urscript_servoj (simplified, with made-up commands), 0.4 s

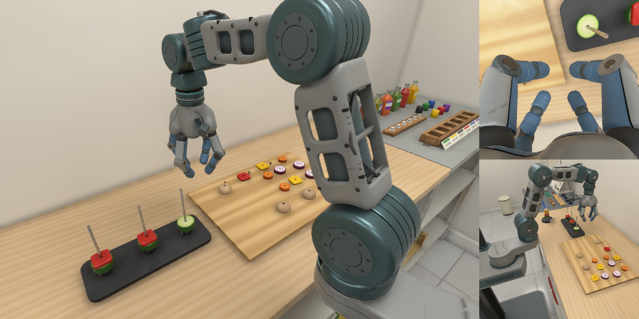R joints -12 6 18 89 0 73 -22, 621 77 161, 0 0 -100, 88 48 0, 43, tips 0 -31 158, 32 0 157, 0 31 158, -31 0 158. Torso joints 581. Base. Camera 115 343 516, 67 -53 -52, -62 -78 -1
servoj([-0.2072, 0.1021, 0.3166, 1.5463, -0.0049, 1.2779, -0.3915])
rq_move(187)
set_thumb([0.000, -0.031, 0.158])
set_index([0.032, 0.000, 0.157])
set_middle([0.000, 0.031, 0.158])
set_ring([-0.031, 0.000, 0.158])
set_torso([0.581])
set_base([0.000, 0.000, 0.0000])

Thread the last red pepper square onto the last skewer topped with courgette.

servoj([-0.0393, 0.0821, 0.4134, 1.5644, -0.0061, 1.1608, -0.8255])
set_index([0.031, 0.000, 0.157])
set_base([0.000, 0.000, 0.0002])
